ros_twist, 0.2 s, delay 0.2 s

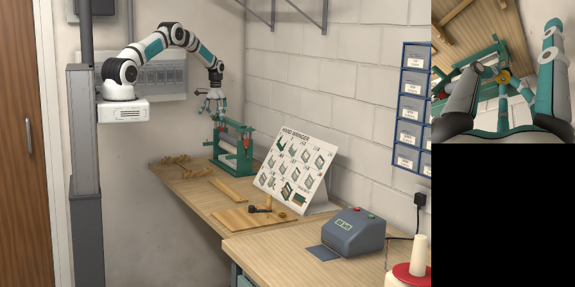R 576 466 1090, 0 0 -100, 93 36 0, 23, tips 0 -19 145, 99 -32 141, 12 15 145, -11 16 146, -96 -31 142. Base. Camera -77 -2045 1598, 24 94 -25, 97 -25 1

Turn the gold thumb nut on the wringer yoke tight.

twist: {linear: {x: -0.003, y: -0.002, z: -0.003}, angular: {x: 0.03, y: -0.01, z: 0.81}}
gripper: {position: 0.026}
thumb: {thumb_x: 0.000, thumb_y: -0.008, thumb_z: 0.000}
index: {index_x: 0.012, index_y: -0.005, index_z: -0.008}
middle: {middle_x: 0.005, middle_y: 0.004, middle_z: 0.000}
ring: {ring_x: 0.002, ring_y: 0.007, ring_z: -0.002}
little: {little_x: 0.000, little_y: 0.000, little_z: 0.000}
cmd_vel: {linear: {x: 0.000, y: 0.000}, angular: {z: 0.00}}
